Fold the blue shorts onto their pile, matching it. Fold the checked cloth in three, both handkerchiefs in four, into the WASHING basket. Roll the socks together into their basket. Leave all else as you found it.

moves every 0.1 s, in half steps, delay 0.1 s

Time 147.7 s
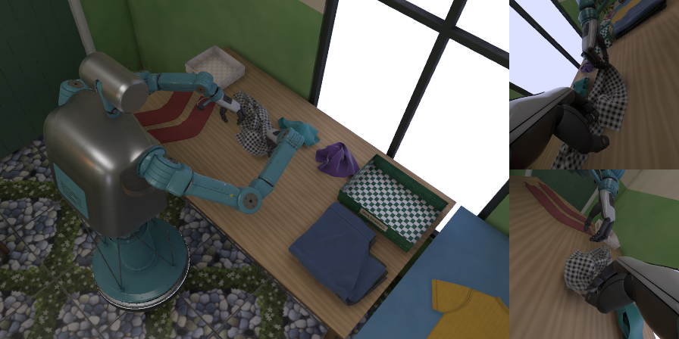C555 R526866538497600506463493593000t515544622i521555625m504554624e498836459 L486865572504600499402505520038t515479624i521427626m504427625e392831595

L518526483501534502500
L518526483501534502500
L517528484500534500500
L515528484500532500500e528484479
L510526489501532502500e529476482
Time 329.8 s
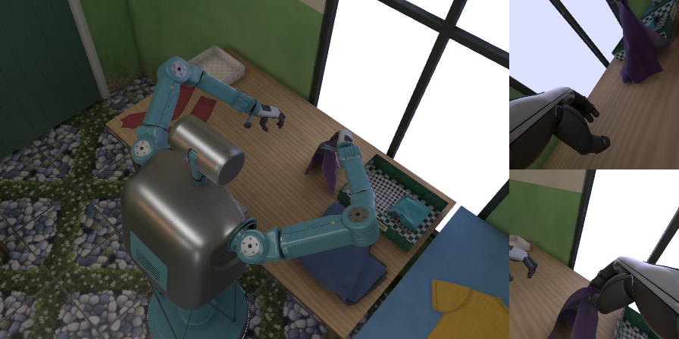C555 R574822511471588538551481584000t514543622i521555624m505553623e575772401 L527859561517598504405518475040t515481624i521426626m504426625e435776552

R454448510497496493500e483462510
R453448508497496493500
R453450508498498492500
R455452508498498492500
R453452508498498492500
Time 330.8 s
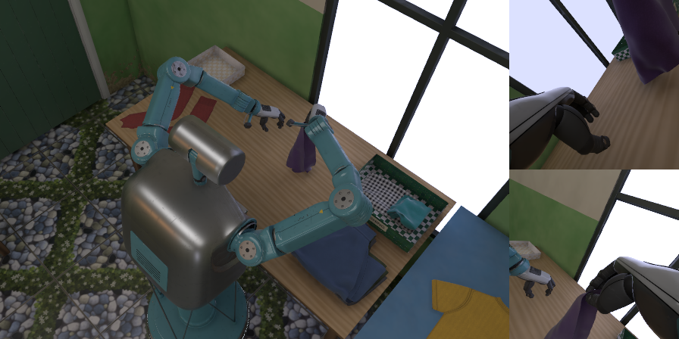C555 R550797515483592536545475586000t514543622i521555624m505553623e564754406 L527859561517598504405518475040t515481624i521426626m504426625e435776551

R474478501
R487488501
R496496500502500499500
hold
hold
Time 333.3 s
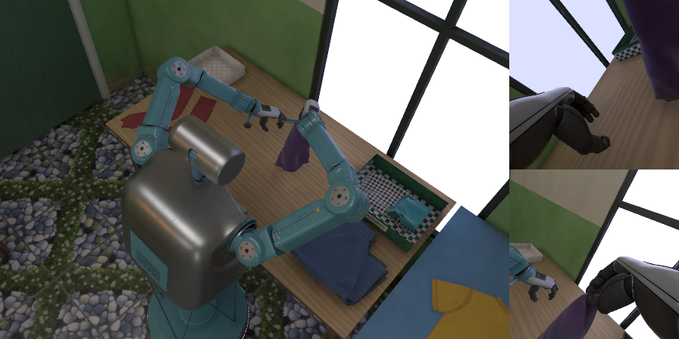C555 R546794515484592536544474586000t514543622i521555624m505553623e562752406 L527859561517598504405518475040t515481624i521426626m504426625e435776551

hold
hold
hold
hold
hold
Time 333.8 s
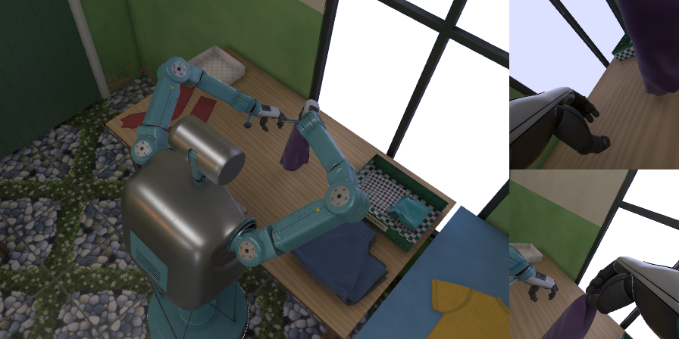C555 R546794515484592536544474586000t514543622i521555624m505553623e562752406 L527859561517598504405518475040t515481624i521426626m504426625e435776551

hold
hold
hold
hold
hold
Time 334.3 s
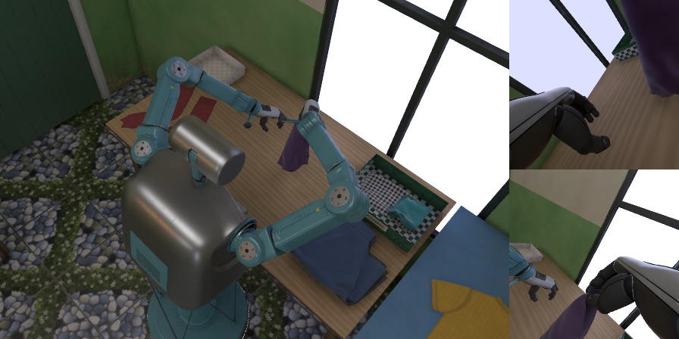C555 R546794515484592536544474586000t514543622i521555624m505553623e562752406 L527859561517598504405518475040t515481624i521426626m504426625e435776551

hold
hold
hold
hold
hold
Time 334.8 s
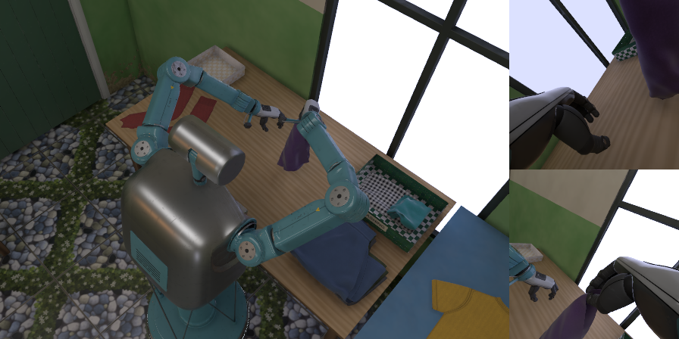C555 R546794515484592536544474586000t514543622i521555624m505553623e562752406 L527859561517598504405518475040t515481624i521426626m504426625e435776551

hold
hold
hold
hold
hold
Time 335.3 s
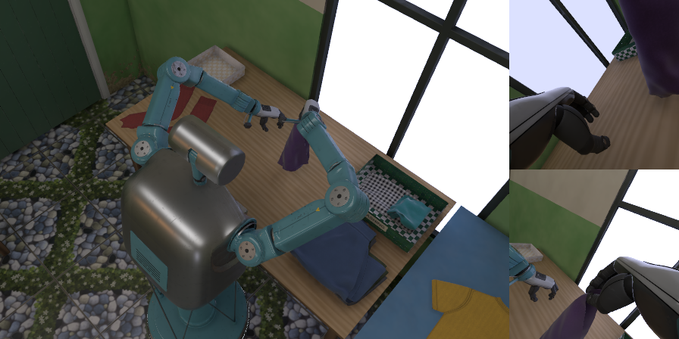C555 R546794515484592536544474586000t514543622i521555624m505553623e562752406 L527859561517598504405518475040t515481624i521426626m504426625e435776551

hold
hold
hold
R497498499500494500500
R493498499501488497500
R489496496501484497500
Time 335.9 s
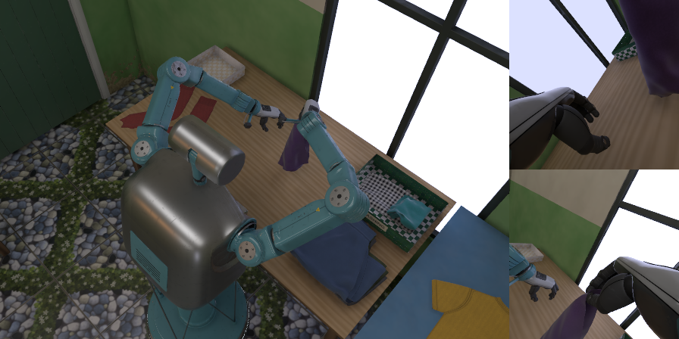C555 R546793515483592536542474587000t514543622i521555624m505553623e563753406 L527859561517598504405518475040t515481624i521426626m504426625e435776551

R487496495502478499500
R484496494504474498500
R484496494504472498500
R482496495503472497500
R483496497503470497500
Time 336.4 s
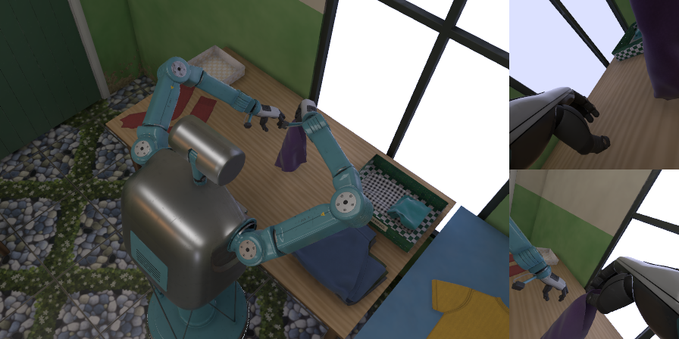C555 R542792514478591534521471593000t514543622i521555624m505553623e568759405 L527859561517598504405518475040t515481624i521426626m504426625e435776551

R483496497504470498500
R484496494504472498500e515528504
R482498495504472498500e511524510
R480498496503470497500
R481498498503470497500
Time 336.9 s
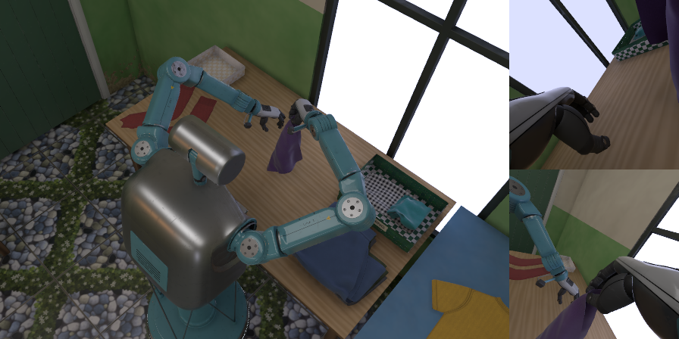C555 R537791512472591530495468595000t514543622i521555624m505553623e572767407 L527859561517598504405518475040t515481624i521426626m504426625e435776551

R483498497504472498500
R483498497504472498500
R481500498501472497500
R481500498502470499500
R481500498502470499500
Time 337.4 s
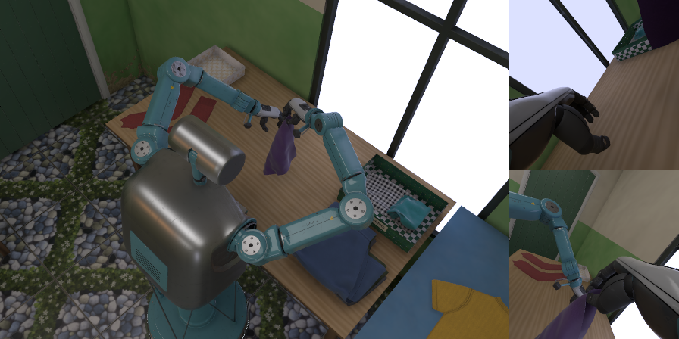C555 R532791511467591523470466589000t514544622i521555624m505553624e574774412 L527859561517598504405518475040t515481624i521426626m504426625e435776551

R481500498502472499500
R481500498502472499500
R481502498503472501500e496514530
R482502499503472501500
R482500499502470499500
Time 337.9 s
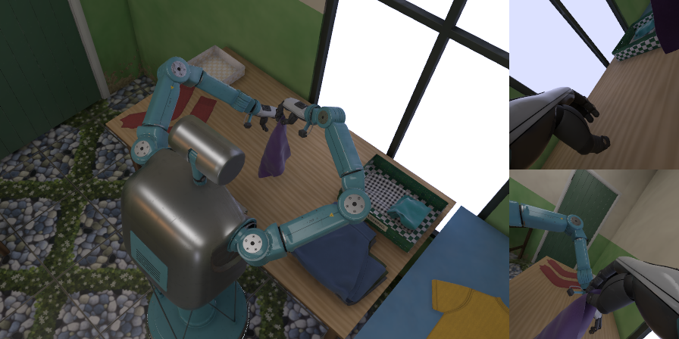C555 R527791510462591516448464577000t514544622i521555624m505553624e573779420 L527859561517598504405517475040t515481624i521426626m504426625e435776552

R481500498504470498500
R479500498504472498500
R480500500502472499500
R480500500502472499500
R480500500502472499500
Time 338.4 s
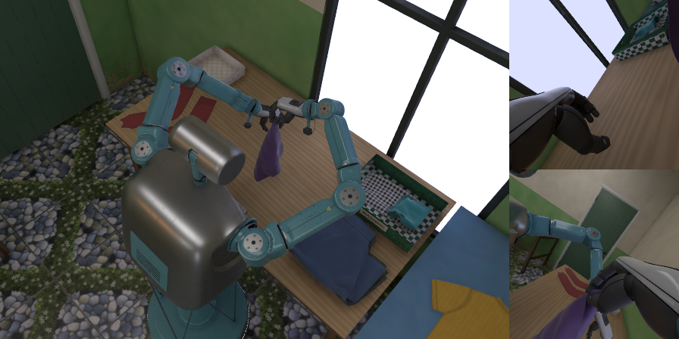C555 R522791510460591509430463561000t514544622i521555624m505553624e571782428 L527859561517598504405518475040t515481624i521426626m504426625e435776551

R482500499502472499500
R482500499502474499500e480512538
R487500500502480499500
R489500501500486500500
hold
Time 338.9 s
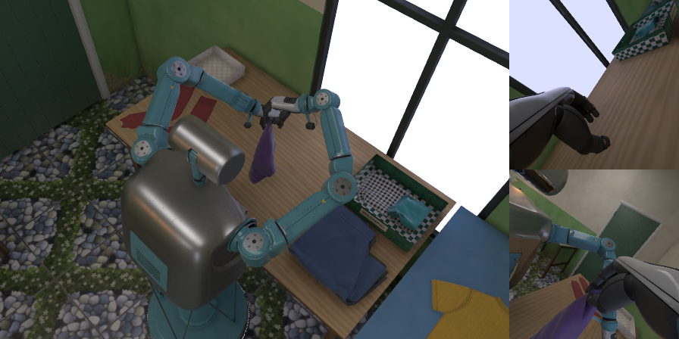C555 R517791509459591501417463541000t514544622i521555624m505554624e566785438 L527859561517598504405518475040t515481624i521426626m504426625e435776551

hold
hold
hold
hold
hold
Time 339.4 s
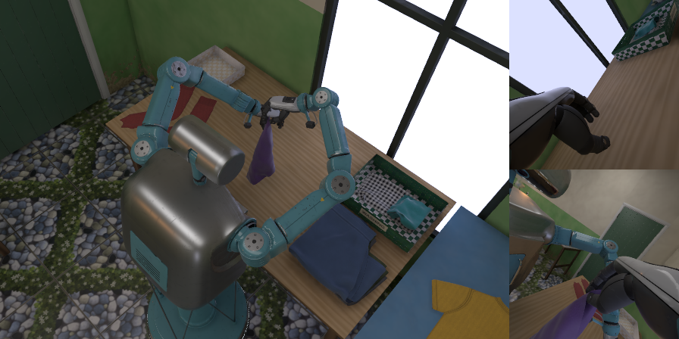C555 R517791509459591500416463540000t514544622i521555624m505554624e566785438 L527859561517598504405518475040t515481624i521426626m504426625e435776551

L495498504500498500500
L488496512498496501500
L478494519498494501500
L470490525496490500500
L460488532493488499500e462494504
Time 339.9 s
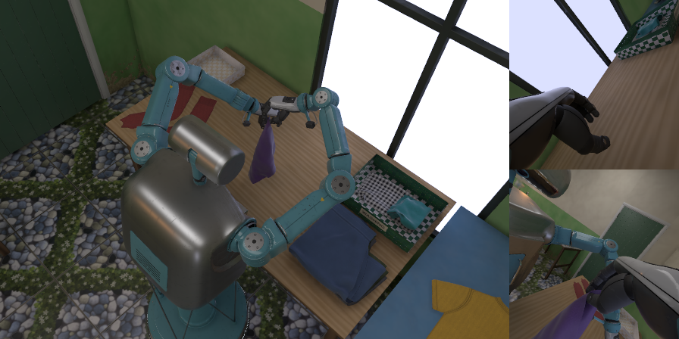C555 R517791509459591500416463540000t514544622i521555624m505554624e566785438 L524858564517599503406517472040t515481624i521426626m504426625e432775552

L451484538492486497500
L441486540489482496500
L436482538487480495500e438490500
L429482537484478494500e430490497
L426482534481476491500e427494494
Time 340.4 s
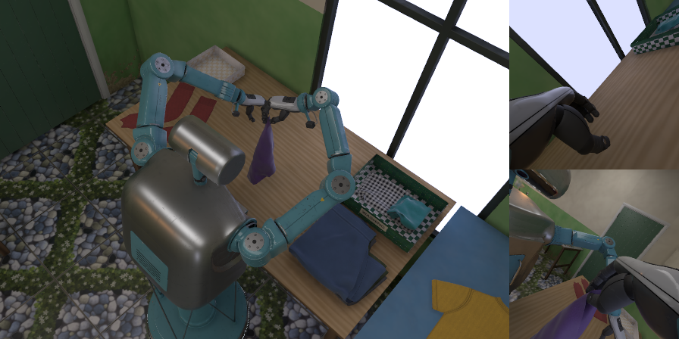C555 R517791509459591500416463540000t514544622i521555624m505554624e566785438 L509853573520598497412517456040t515481624i521426626m504426625e416773552

R500502500 L424486531478474486500
L422488523475472483500
L425488515471472480500
L432490505469472475500
L440494495464472470500e409546476
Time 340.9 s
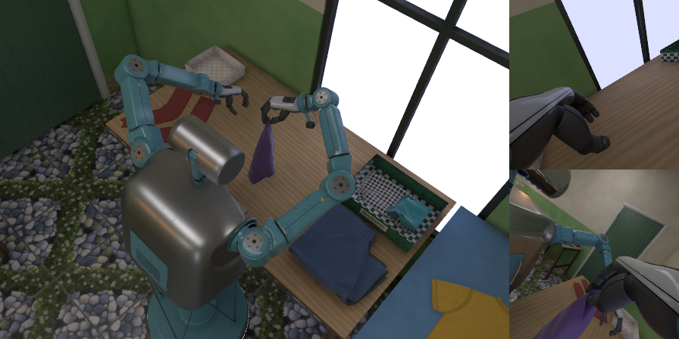C555 R517791509459591500416463540000t514544622i521555624m505554624e566785438 L491849579535592483427516434040t515481624i521426626m504426625e397775549

Re502498499 L450498488460472466500e413558474
L463498482456470461500e423568472
L477498478449468455500e432580467
L488498479442464450500
L500498485432460443500
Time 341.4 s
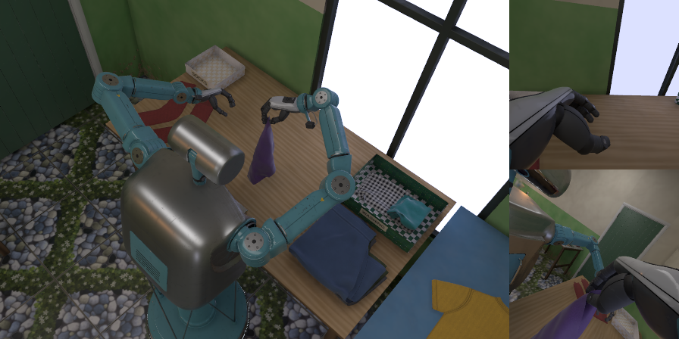C555 R517791509459591500416463540000t514544622i521555624m505554624e566785438 L481847575574559466456504410040t515481624i521426626m504426625e373795541

L506500489424460440500
L511506495416460437500
L517510499412462437500
L529522500411468440500
L547532496421480448500
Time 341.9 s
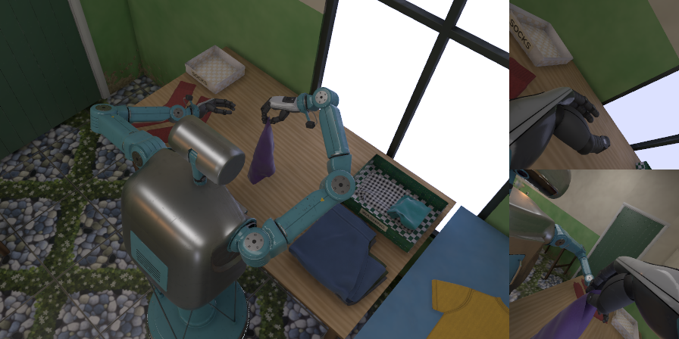C555 R517791509459591500416463540000t514544622i521555624m505554624e566785438 L484845573597493479478458412040t515481624i521426626m504426625e368821534

L573538486445500466500
L591536478478522486500
L598526470507538501500
L593518464528544509500e582524530
L585512461540548510500e579504538
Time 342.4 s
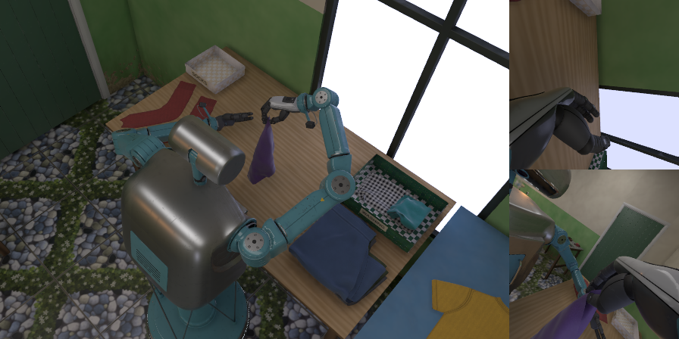C555 R517791509459591500416463540000t514544622i521555624m505554624e566785438 L506853568590463477457436437040t515481624i521426626m504426625e390847533

L576506459545552508500e582494539
L568500457548552504500e582486539
L561492456549552502500e581480537
L552488456548550500500e580474536
L542484458547550498500e577466533
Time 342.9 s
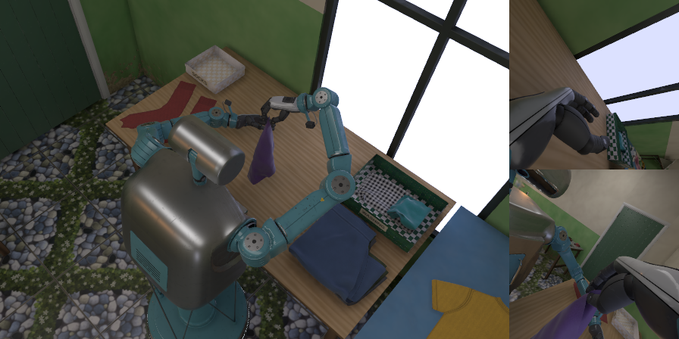C555 R517791509459591500416463540000t514544622i521555624m505554624e566785438 L525853554568486428429460441040t515481624i521426626m504426625e412844542

L532478463544548495500e575460529
L523474469543546493500e569454525
L518472476541544492500e567452522
L511470482539544493500e564450519
L504468485536540492500e556448516
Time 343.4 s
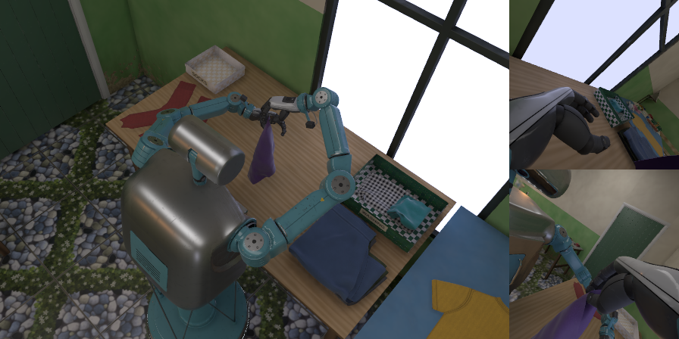C555 R517791509459591500416463540000t514544622i521555624m505554624e566785438 L530849545535514407409482463040t515481624i521426626m504426625e427835548

L499466489533538491500e549448510
L496466495530534493500e547450507
L495468498528532494500e542452505
L494468501523528494500e535454504
L492470502522524494500e529458502
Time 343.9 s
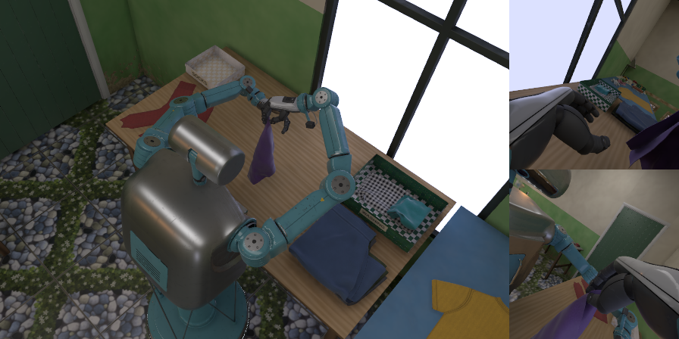C555 R517791509459591500416463540000t514544622i521555624m505554624e566785438 L529841543505541409400496493040t515481624i521426626m504426625e441822550

L490472502518522496500e524462500
L491476504516518497500e520468500
L493480503512514497500e516474501
L495484503508512498500
L496488502505508497500
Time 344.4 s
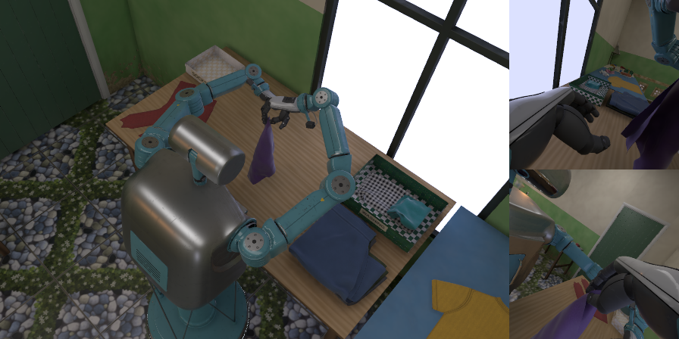C555 R517791509459591500416463540000t514544622i521555624m505554624e566785438 L526834544490555417401500512040t515481624i521426626m504426625e447811550

L498494501504504498500
hold
hold
hold
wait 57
L502502490t500499500i500501500
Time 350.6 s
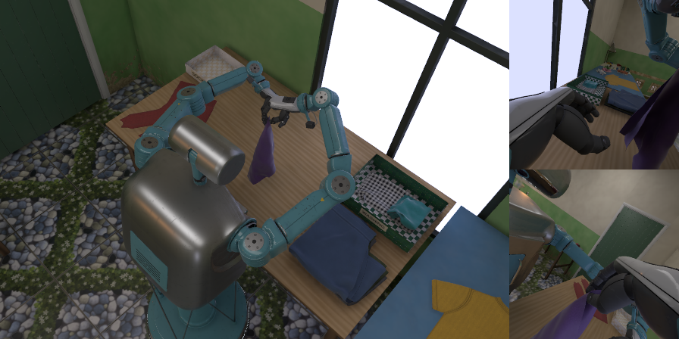C555 R517791509459591500416463540000t514544622i521555624m505554624e566785438 L525833544488557419401500515040t515481624i521426626m504426625e448811550

L507504481499502503500
L511506471498504505500t500495499i500504499m501502499
L514508463498504505500t500498500i500502500m500502500
L512512459497504503500t500496500i500503500
L512512459497506503500t499500500i500501500
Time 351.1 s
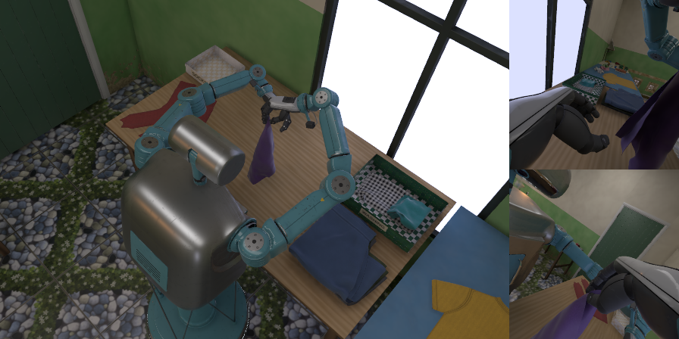C555 R517791509459591500416463540000t514544622i521555624m505554624e566785438 L528835537484556419402497517035t516478624i521428625m504428625e449813550

L510512460498506505500t500497500i500502500m500501500
L509512463498506505500t500492498i500505499m500503499
L506512466498506505500t500499500i500501500m500501500
L504512470t500494499i500504499m500503499
L501512473499502503500t500503501i500498501m500501501
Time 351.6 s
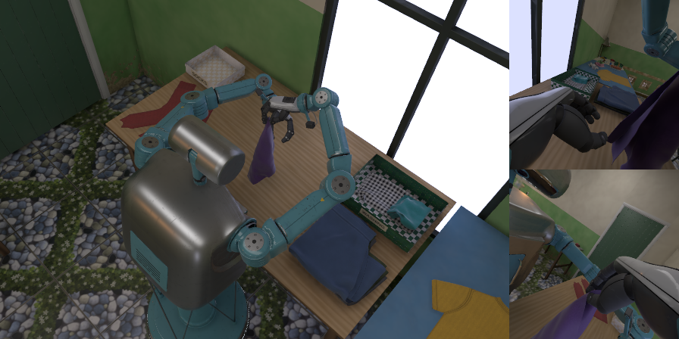C555 R517791509459591500416463540000t514544622i521555624m505554624e566785438 L530838527477553419403493523027t515473623i521432625m504430625e451815548

L498512477e493504503
L498514477e488504503
L498512477
L496512478
L496512478
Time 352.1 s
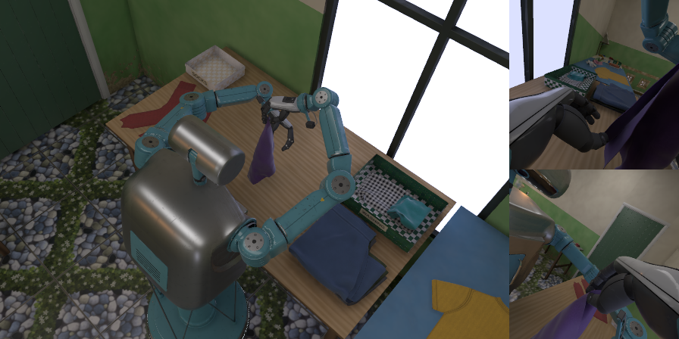C555 R517791509459591500416463540000t514544622i521555624m505554624e566785438 L529841521476553419403493523029t515475624i521431626m504431626e448817549

L495514480
L494514483
L493512485
L494510487
L493510490
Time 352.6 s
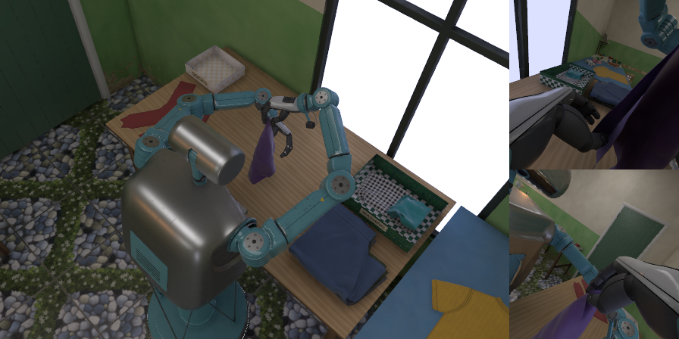C555 R517791509459591500416463540000t514544622i521555624m505554624e566785438 L528845516476553418403493523030t515475624i521431626m504431626e446820549

L495508494
hold
hold
hold
hold
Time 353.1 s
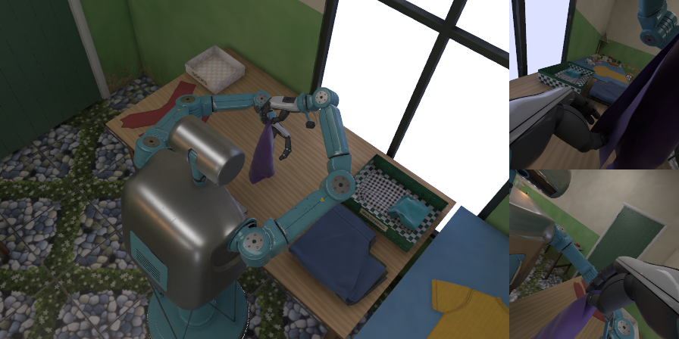C555 R517791509459591500416463540000t514544622i521555624m505554624e566785438 L527846515476553418403493523030t515475624i521431626m504431626e445820549

hold
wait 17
Lt500498500i500503499m500502499
Lt500496499i500504499
Lt500499500i500503500m500502500
Lt500499500i500500501m501500500
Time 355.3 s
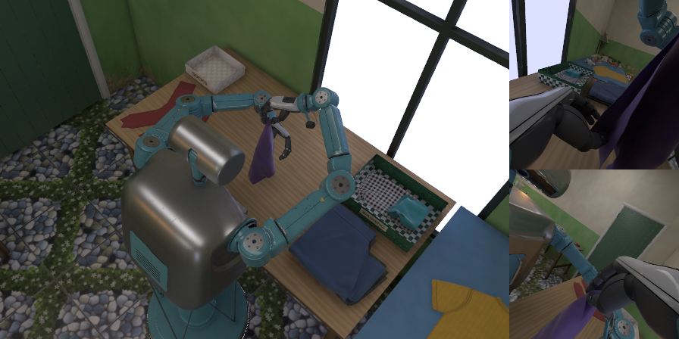C555 R517791509459591500416463540000t514544622i521555624m505554624e566785438 L527846515476553418403493523026t515474624i521433625m504432625e445820549

Lt500493498i500504499m500502499
Lt500498500i500502500m500503500
Lt500496499i500505499m500502500
Lt500503502i500500501m500500501
Lt500499500i500502500m500501500
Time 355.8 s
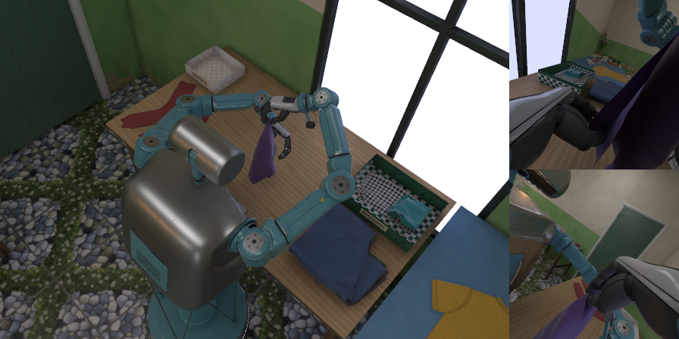C555 R517791509459591500416463540000t514544622i521555624m505554624e566785438 L527846515476553418403493523019t515470623i521436625m504435625e445820549

Lt501491498i500506498m500504499
Lt500499500i500501500m500502500
Lt500501500i500501500m501500500
Lt500497500i500502500m500501500
Lt500502500i500499500m500499500
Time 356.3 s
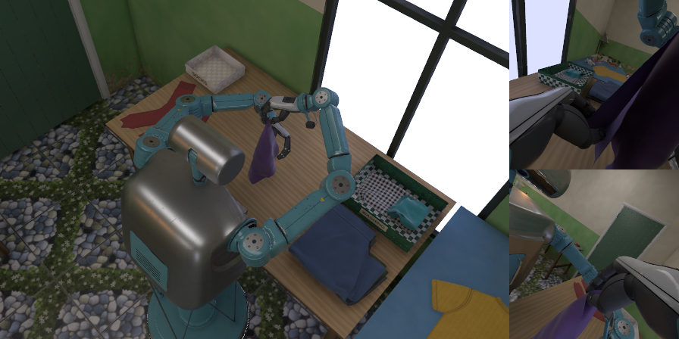C555 R517791509459591500416463540000t514544622i521555624m505554624e566785438 L527846515476553418403493523014t516467623i521439625m504437625e445820549

Lt500495499i500503499m500502499
Lt499502501i500497501m500501500
Lt500499500i500501500m500501500
Lt500503501i500499501m500500501
Lt500500501
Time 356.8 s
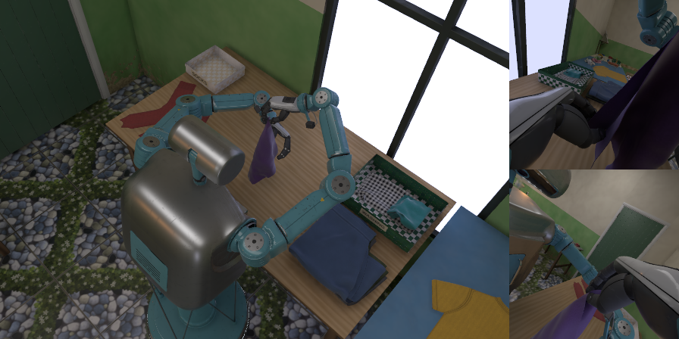C555 R517791509459591500416463540000t514544622i521555624m505554624e566785438 L527846515476553418403493523012t515466624i521440625m504438625e445820549

Lt501492498i500505498m500502499
Lt499500500i500501500m500501500
Lt500494498i500505499m500503499
Lt499503501i500498501m500500501
Lt500499500i499500500m499500500
